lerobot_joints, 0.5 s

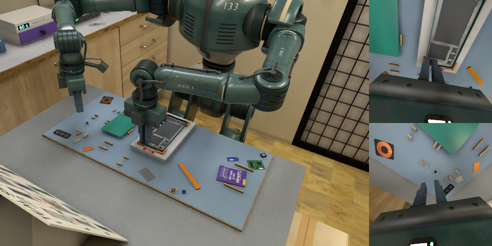R joints 80 56 -84 104 -96 89 -93, 454 -267 70, 0 0 -100, 63 77 0, 20. L joints 80 10 -89 85 80 -89 75, 447 -25 45, 0 0 -100, 1 100 0, 8. Torso joints 439. Base. Camera 996 342 616, -72 -33 -61, -46 88 8
{"right_j1.pos": 80.2, "right_j2.pos": 56.1, "right_j3.pos": -83.9, "right_j4.pos": 104.2, "right_j5.pos": -96.1, "right_j6.pos": 89.3, "right_j7.pos": -92.9, "right_grip.pos": 19, "left_j1.pos": 80.4, "left_j2.pos": 9.5, "left_j3.pos": -88.9, "left_j4.pos": 85.5, "left_j5.pos": 80.5, "left_j6.pos": -88.8, "left_j7.pos": 75.5, "left_grip.pos": 7, "t1.pos": 438.6, "forward.pos": 0.0, "left.pos": 0.0, "turn_left.pos": 0.0}

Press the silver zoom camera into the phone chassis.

{"right_j1.pos": 80.2, "right_j2.pos": 56.1, "right_j3.pos": -83.9, "right_j4.pos": 104.2, "right_j5.pos": -96.1, "right_j6.pos": 89.3, "right_j7.pos": -93.0, "right_grip.pos": 19, "left_j1.pos": 80.5, "left_j2.pos": 9.5, "left_j3.pos": -88.8, "left_j4.pos": 85.5, "left_j5.pos": 80.5, "left_j6.pos": -88.9, "left_j7.pos": 75.5, "left_grip.pos": 10, "t1.pos": 438.6, "forward.pos": 0.0, "left.pos": 0.0, "turn_left.pos": 0.0}
